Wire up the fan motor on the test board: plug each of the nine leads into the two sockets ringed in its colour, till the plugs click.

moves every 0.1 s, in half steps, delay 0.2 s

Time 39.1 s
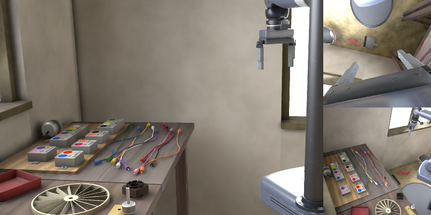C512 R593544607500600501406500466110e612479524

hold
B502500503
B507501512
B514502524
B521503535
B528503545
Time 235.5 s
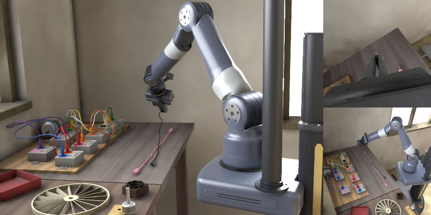C512 R493595692513576563590517460011e526497603

R465456485482520526500
R458464482484522525500
R453470480485522526500
R450476479484520525500
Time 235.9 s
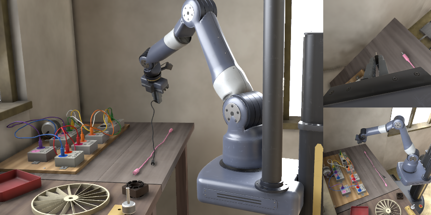C512 R487584689507586551578527444011e528495600

R448480480484520525500
R446484479484520525500
R447488479484520525500
R446490477484522525500
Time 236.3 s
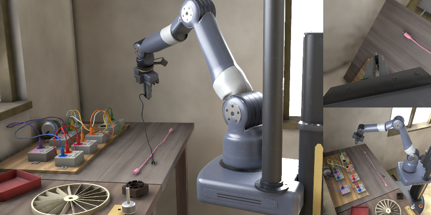C512 R475578685498592540562532428011e527495600

R447492479484522525500
R443492479483520527500
R445494478485520526500
R444496476484520525500
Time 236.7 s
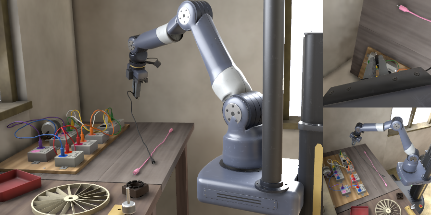C512 R462576680484595528541532414011e524497602

R445500478484520525500
R445504478485522526500
R445504478485522526500
R446510477484520525500
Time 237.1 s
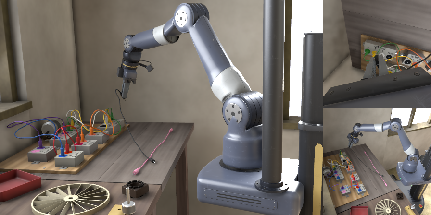C512 R449576675470593520520526406011e521499602

R450520479484520525500
R456532483484520525500
R465540485485520526500
R475548488485520526500
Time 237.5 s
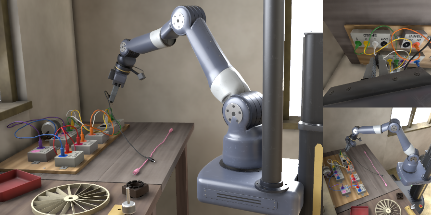C512 R438579670457589515503518402011e519501603

R486552492486518524500
R492550493489514517500
R495540496492510511500
R496528497495506507500
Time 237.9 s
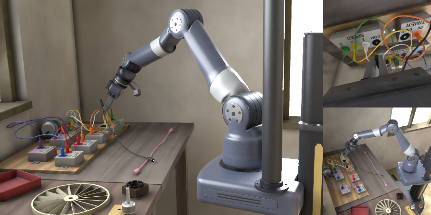C512 R432591668442580512484503401011e517504606

R499518498
hold
hold
hold
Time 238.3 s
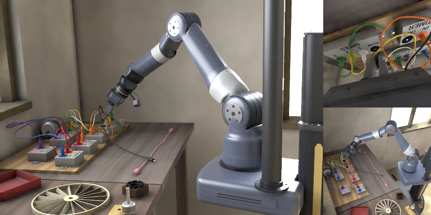C512 R431597667439578512480500402011e516506608

R497500499
R495502498
R496504497
R501506497
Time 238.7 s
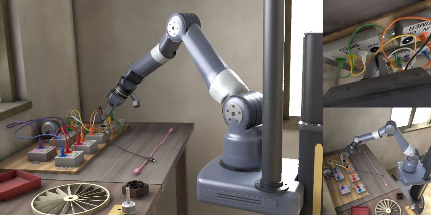C512 R430597667439578512481500402011e515506608

R504504500
R507500501
hold
hold
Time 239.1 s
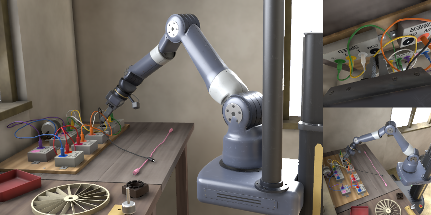C512 R430599667439578512481500402011e515507608

hold
R503502501
R503506501
R502510499
R502516499
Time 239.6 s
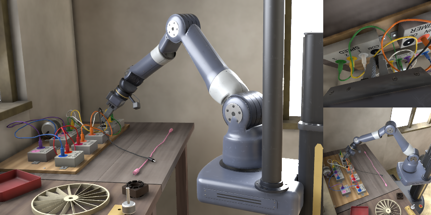C512 R431599667439578512481500402011e515507608

R502524499
R502530499499500498500
R502532499500500496500
R502530499499500494500
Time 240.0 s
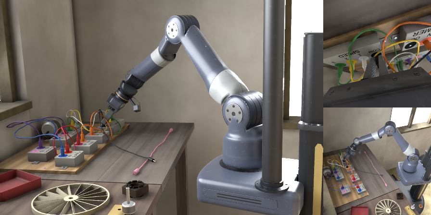C512 R431602667438578512481500402011e514508609

hold
hold
R502518499498500496500
R502506499
R502500499499500498500
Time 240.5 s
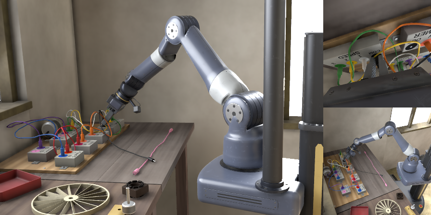C512 R431602667438578512481500402011e514509610

R502496499
hold
R502500499
hold
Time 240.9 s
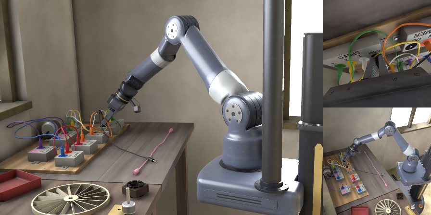C512 R431602667439578512481500402011e514508609

hold
R502500499500500500513
hold
hold
hold
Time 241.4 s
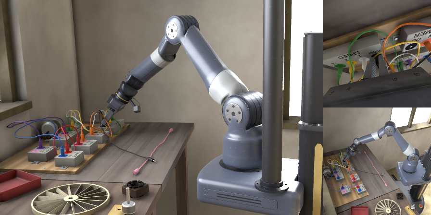C512 R431602667439578512481500402015e514508609

R504494500
R511488499
R520474496498502496500
R532458492496504493500
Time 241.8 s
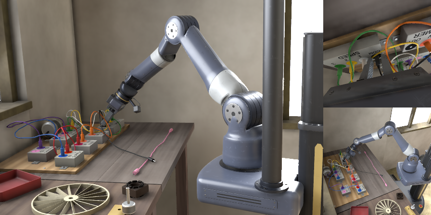C512 R431602667439578512481500402024e514508609

R541446487491506487500
R544442485486508478500
R547446477483512473500
R545460466482514471500
